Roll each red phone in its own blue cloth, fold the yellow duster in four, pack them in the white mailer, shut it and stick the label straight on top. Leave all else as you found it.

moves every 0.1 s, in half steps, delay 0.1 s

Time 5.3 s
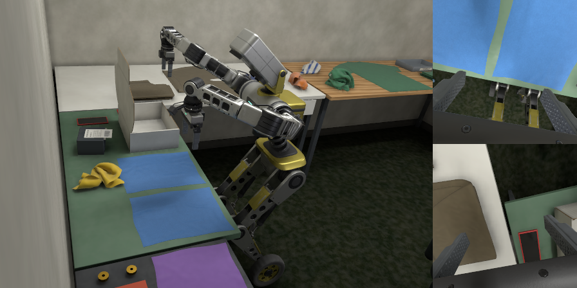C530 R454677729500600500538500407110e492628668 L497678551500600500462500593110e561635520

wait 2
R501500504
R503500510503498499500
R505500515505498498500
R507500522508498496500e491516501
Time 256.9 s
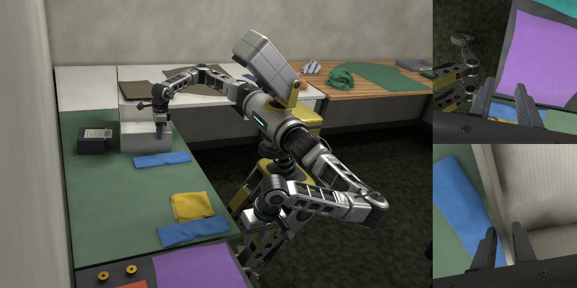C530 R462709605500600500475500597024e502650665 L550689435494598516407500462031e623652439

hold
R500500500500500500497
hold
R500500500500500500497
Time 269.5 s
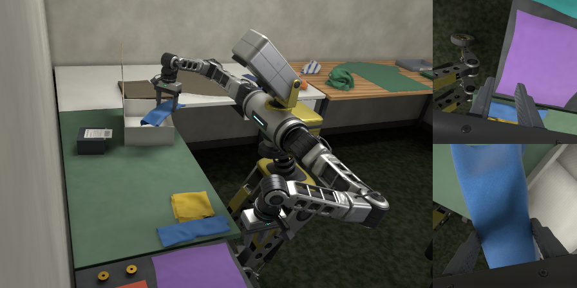C530 R466680620498600495408500539071e513647674 L550689435494598516407500462031e623652439

R475500559502468501500
R474500561500468500500
R474502561500468500500
R474502561500468500500
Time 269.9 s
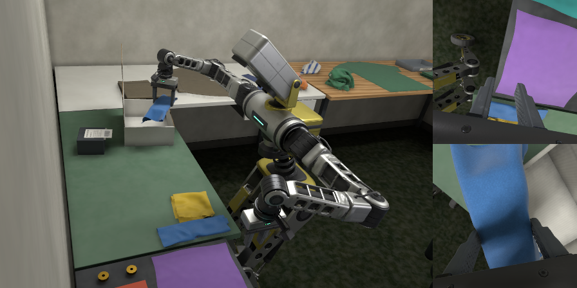C530 R462680632499600495402500519071e517648676 L550689435494598516407500462031e623652439

R472500560500466500500
R472500560502466501500
R473502558502468501500
R477508551500474500500
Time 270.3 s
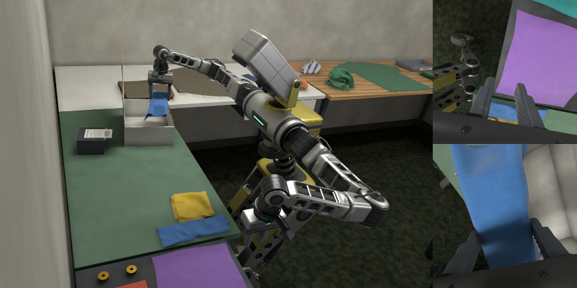C530 R455681647501600495400500491071e518648677 L550689435494598516407500462031e623652439

R483516543500478500500
R488528528502486501500
R493538513502494501500
R499544504
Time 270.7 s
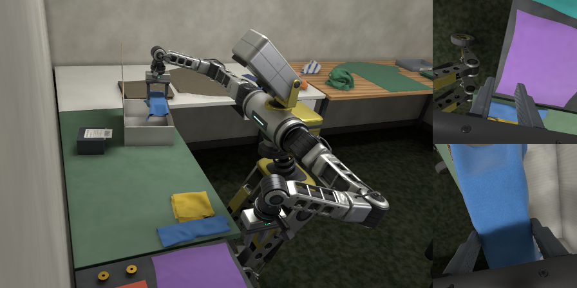C530 R452686655502600495403500477071e518649677 L550689435494598516407500462031e623652439

R499548502
R500548500
R500546500
R500544500
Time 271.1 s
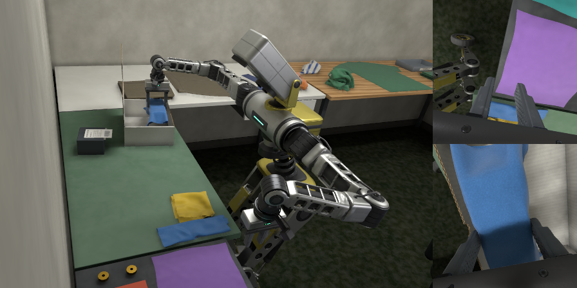C530 R452696655502600495403501477071e520650677 L550689435494598516407500462031e623652439

R499542502
R499532502
R500522500
R500526500
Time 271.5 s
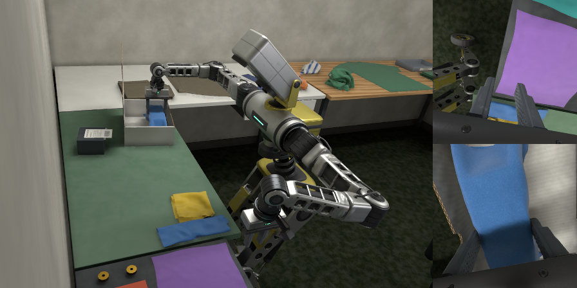C530 R452705655502600495403500477071e520650678 L550689435494598516407500462031e623652439

R500534500
R496536499
R491532497499498502500
R480524495
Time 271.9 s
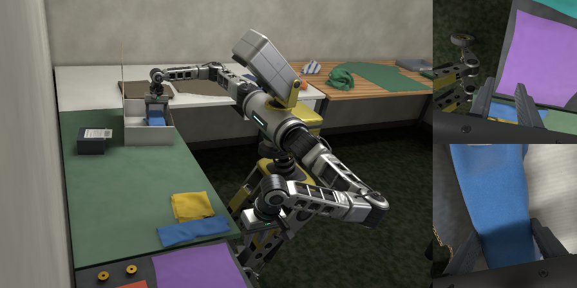C530 R451712655502600495403500477071e520651677 L550689435494598516407500462031e623652439

R473518492
R469516493
R469514493499500504500
R467512492498500506500e479496486 Le500502500
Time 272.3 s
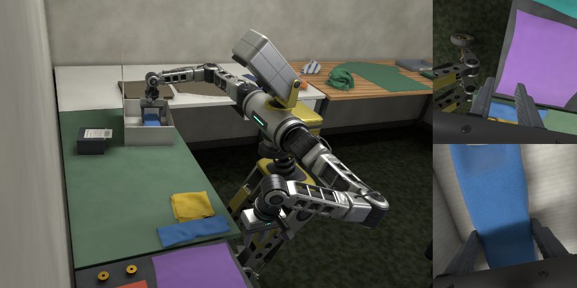C530 R445717654501600495403500476071e515652675 L550689435494598516407500462031e623652439

R467512492499500508500
R467512492499500510500
R473514492499500510500
R473512492496500511500
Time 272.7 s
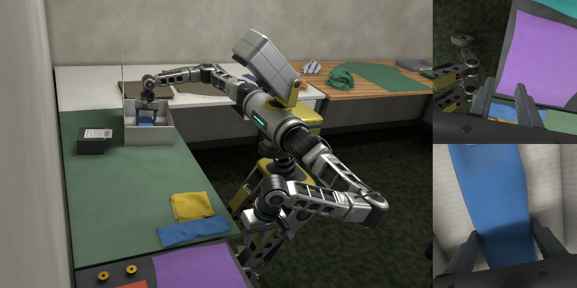C530 R438720652495600494403493476071e510652672 L550689435494598516407500462031e623652439

R475512493497500509500
R478512496499500508500
R482512496499500508500
R486510497
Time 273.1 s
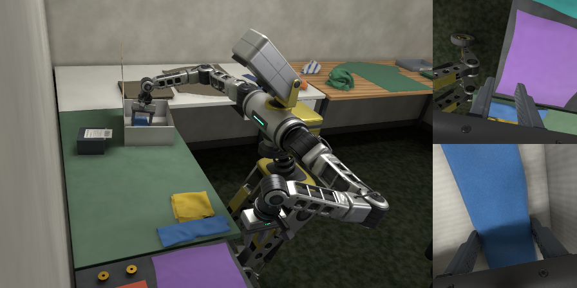C530 R433723651488599492404486476071e508652670 L550689435494598516407500462031e623652439

R491508497
R496504499499500502500
hold
hold
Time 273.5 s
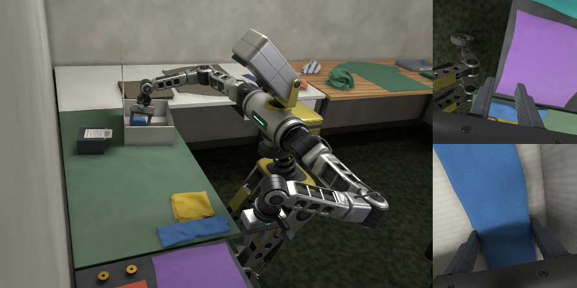C530 R431724651486599492404484477071e507653670 L550689435494598516407500462031e623652439

hold
R498498499500500500511
R498498499500500500521
R501498498
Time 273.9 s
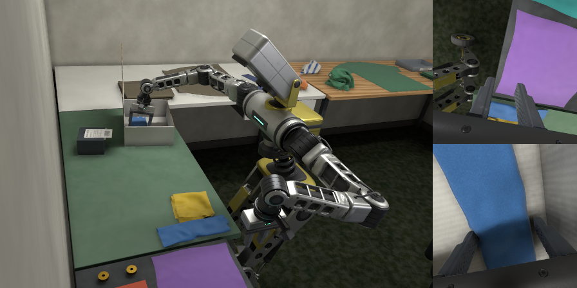C530 R431724651486599491404484477092e508653670 L550689435494598516407500462031e623652439

hold
hold
R500498500
R501492503
R503484503
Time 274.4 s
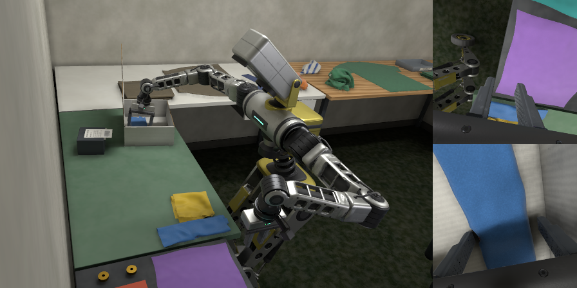C530 R431724651486599491404484477092e508653670 L550689435494598516407500462031e623652439

R505470504
R505464504
R504474501
hold
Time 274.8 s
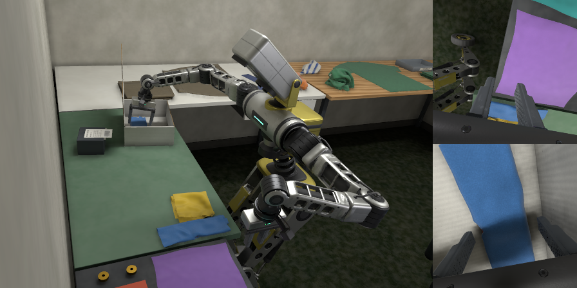C530 R432718651486599491404484477092e509652671 L550689435494598516407500462031e623652439

hold
hold
R504490499501500498500
R511476500502500494500
